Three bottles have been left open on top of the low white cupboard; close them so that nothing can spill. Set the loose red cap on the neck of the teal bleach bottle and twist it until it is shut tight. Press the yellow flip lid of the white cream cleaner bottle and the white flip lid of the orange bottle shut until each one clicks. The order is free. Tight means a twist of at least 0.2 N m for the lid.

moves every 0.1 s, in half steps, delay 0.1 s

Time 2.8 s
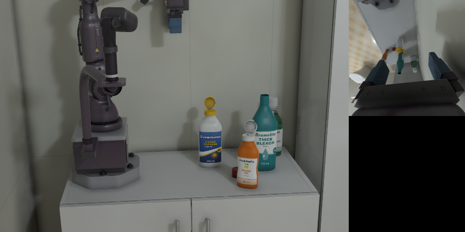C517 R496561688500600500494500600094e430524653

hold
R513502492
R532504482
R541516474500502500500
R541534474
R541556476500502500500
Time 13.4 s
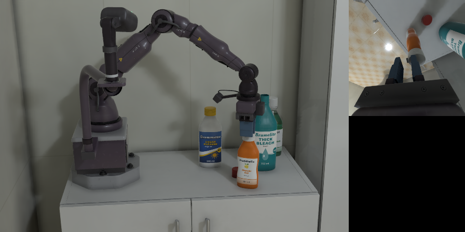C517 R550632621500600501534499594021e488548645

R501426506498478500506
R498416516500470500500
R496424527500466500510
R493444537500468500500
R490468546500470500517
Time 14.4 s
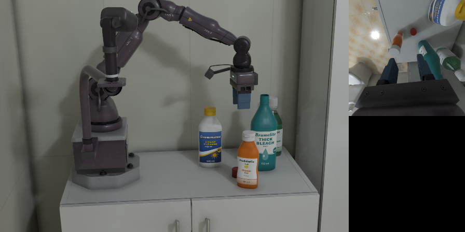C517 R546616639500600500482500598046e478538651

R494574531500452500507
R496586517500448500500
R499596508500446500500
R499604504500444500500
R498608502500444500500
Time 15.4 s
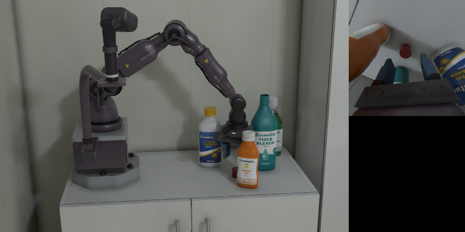C517 R545664647500600500412500548060e497558647

hold
hold
hold
hold
R502512498
R504524497500500500496
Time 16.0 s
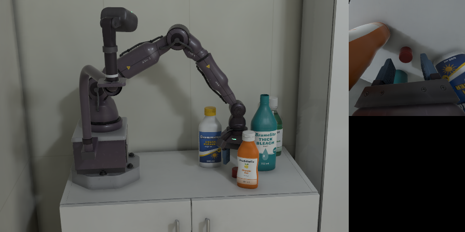C517 R545668647500600500410501544060e498560646

R504532497
R502534498500500500491
R502528500
R500520500
R500510500
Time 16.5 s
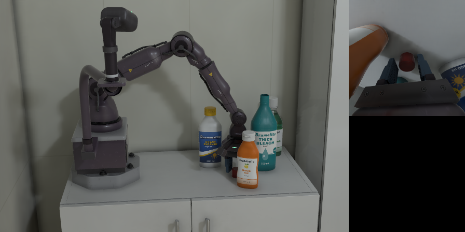C517 R546675647500600500410500544047e501566646

hold
hold
R500500500500500500460
R500500500500500500460
R500500500500500500460
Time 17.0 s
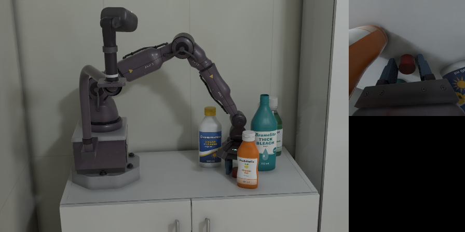C517 R546677647500600500410500544044e502567646

R500500500500500500490
R500500500500500500490
R500500500500500500490
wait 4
R500470500500492500500e488478504
R500436500500482500500e476456501
R500408500500468502500e463440493
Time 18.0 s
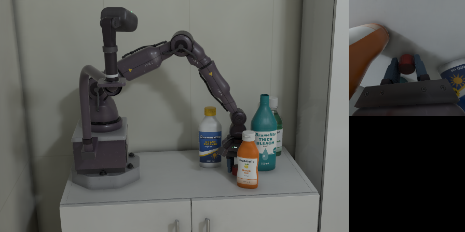C517 R546672646501600500409501541035e501565646

R500396500500458502500e456436488
R500388500500450500500
R500388500500446500500
R500390500500442502500
R502394502500440502500
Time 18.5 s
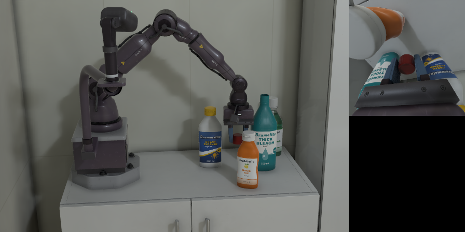C517 R546644647500600500400500499035e489548644

R502396502500440500500
R504398501500442500500
R509402505500444500500
R514410510502448500500
R525428519500454500500
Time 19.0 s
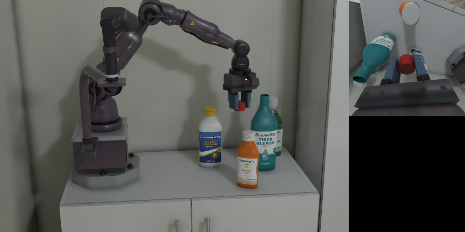C517 R547616647500600500415500447035e478539642

R538446527500460500500
R556464541500460502500
R570476551500458500500
R572494553500464500500
R565506548500472498500
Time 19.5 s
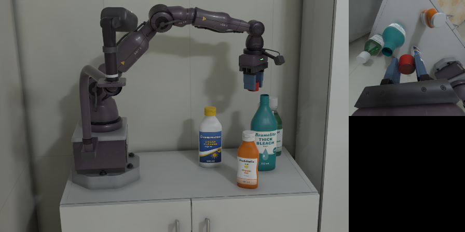C517 R560604657500600500442500419035e485545644

R545518532500480498500
R525522519502488498500
R509514507
R502504502
R500500500500500500500
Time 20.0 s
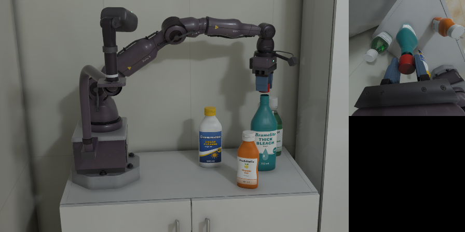C517 R569608664500600500453500412035e495555648

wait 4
R500502498
R502506498
R504510497
R502512498
R502512498
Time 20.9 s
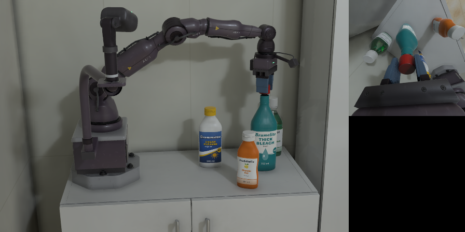C517 R569609663500600500453500412035e495556648

R500510500
R500510500
R500510500
R500512500
R500512500
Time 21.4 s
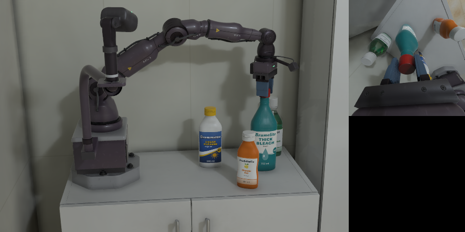C517 R569612663500600500453500412035e496556648

R500512500
R500510500
R500510500
R500512500
R500512500
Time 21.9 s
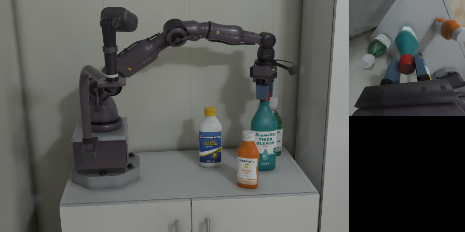C517 R569615663500600500453500412035e496557647

R500512500
R500510500
R500500500
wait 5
R500502500500506500500
R500506500500534500500
R498512500500568500500
R498518500500586502500
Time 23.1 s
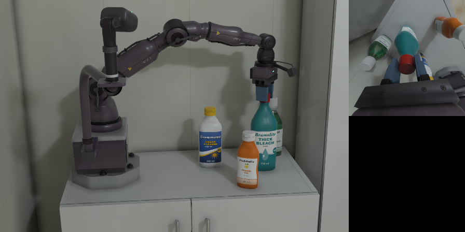C517 R569616663500600500444500417035e496557648

R498522500500592502500
R498524500500594502500
R498526498500596502500
R498528498500596502500
R498528498500596502500
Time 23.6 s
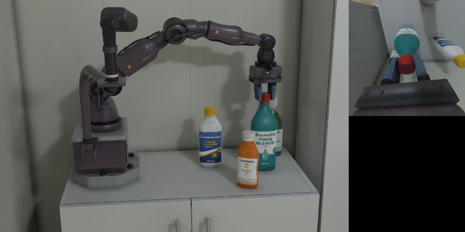C517 R569616663501600500401501485035e496556651

R496528499500596502500
R496530501500596502500
R496530501500596502500
R496530501500596502500
R496528501500594502500
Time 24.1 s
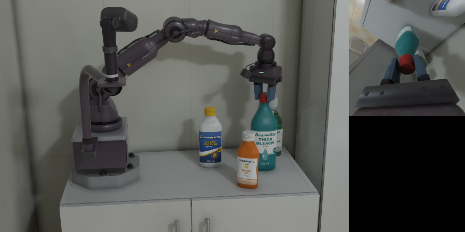C517 R569617663501600500426501567035e495555655

R496530501500594502500
R496530501500596500500
R496530501500596500500
R496528501500596502500
R496530501500596502500
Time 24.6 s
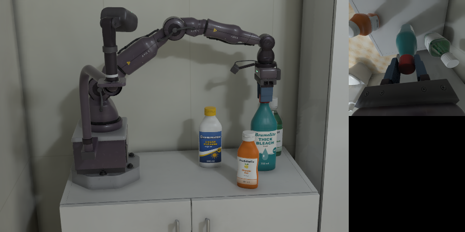C517 R569617663501600500503500600035e495555659

R496530501500596502500
R496530501500594502500
R496530501500594502500
R496530501500596502500
R498530500500596502500
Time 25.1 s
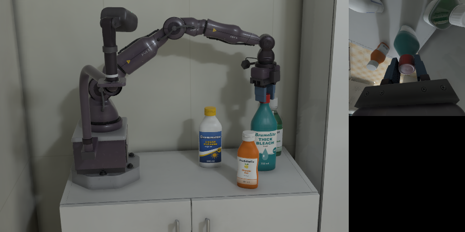C517 R569617663501600499578500562035e495556663

R498530500500586502500
R498530500500574500500
R498528500500566500500
R498528500500562502500
R498530500500558500500
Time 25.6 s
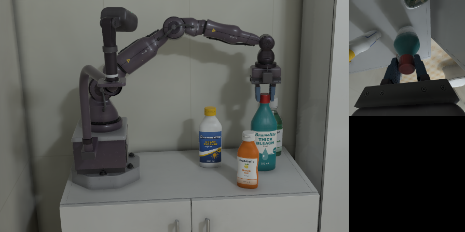C517 R569617663500600499600500493035e495556666

R498530500500558500500
R498528500500558502500
R498528502502558502500
R498528500500540500500
R496528501500518502500
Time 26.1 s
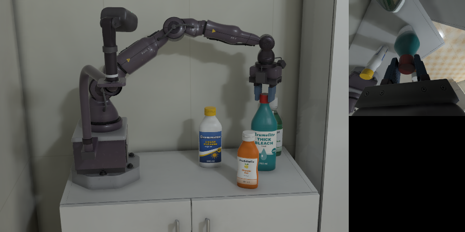C517 R569617663500600500583500445035e495557668

hold
hold
R498500500
R498500502500502502517
hold
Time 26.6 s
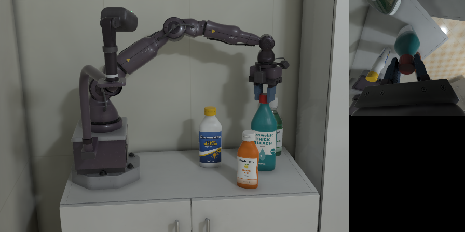C517 R569617663500600500579500438035e495557669

hold
hold
R498496500500500500508
R498478500
R496458499500500500512
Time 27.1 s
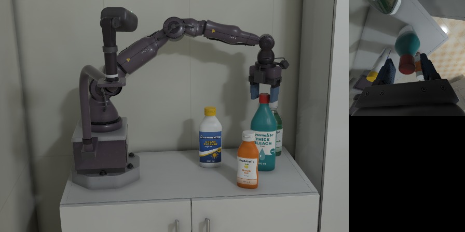C517 R569616663500600500579500438060e495557669

R488448498
R478448499500500500510
R464454499
R451462497500500500508
R441470496
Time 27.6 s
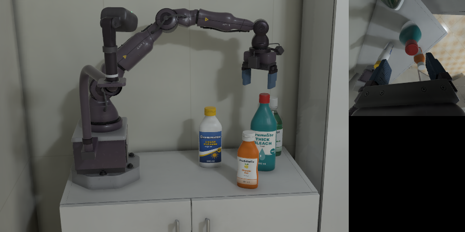C517 R563604663500600500579500438089e489550669

R437476497500500500504
R441482496
R451488497
R471494498
hold
